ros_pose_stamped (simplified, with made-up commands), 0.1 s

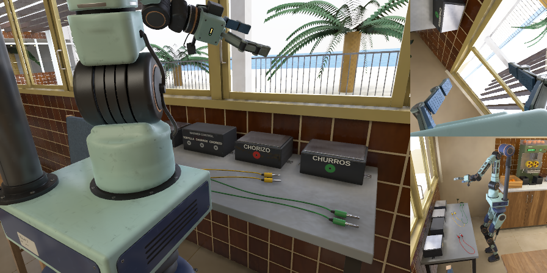R 466 -60 1269, 73 -62 -28, 67 60 43, 138. Base. Camera -233 -303 1238, 81 50 -31, 51 -86 -6
pose: {position: {x: 0.4664, y: -0.0601, z: 1.2692}, orientation: {x: 0.442, y: 0.666, z: -0.072, w: 0.597}}
gripper: {position: 0.1380}
base: {forward: 0.0000, left: 0.0000, turn_left: 0.000}

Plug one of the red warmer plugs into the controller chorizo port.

pose: {position: {x: 0.4666, y: -0.0602, z: 1.2690}, orientation: {x: 0.442, y: 0.666, z: -0.072, w: 0.597}}
base: {forward: 0.0019, left: 0.0288, turn_left: 0.000}
